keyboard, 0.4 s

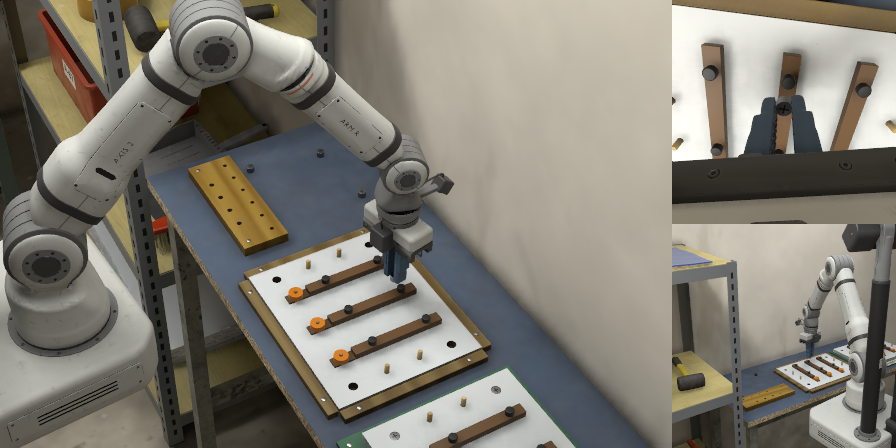R 97 1269 1285, 0 100 1, 65 1 -76, 13. Base. Camera 1344, 0 67 74, 100 0 0

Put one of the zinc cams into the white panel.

> d66 f4 s78 q5 x12
